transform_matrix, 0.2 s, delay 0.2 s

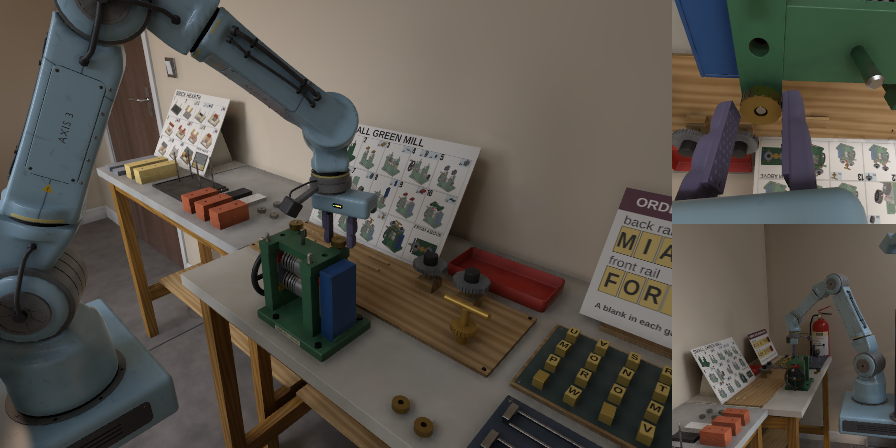R 468 -187 1032, 1 0 -100, -27 96 0, 32. Base. Camera 0 -670 1369, 64 64 -42, 71 -71 -1
matrix: -0.963 -0.269 0.009 0.468 -0.269 0.963 0.004 -0.187 -0.010 0.001 -1.000 1.032; gripper: 0.032
base: 0.000 0.000 0.000

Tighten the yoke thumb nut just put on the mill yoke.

matrix: -0.441 -0.898 0.005 0.458 -0.898 0.441 0.000 -0.195 -0.002 -0.004 -1.000 1.032
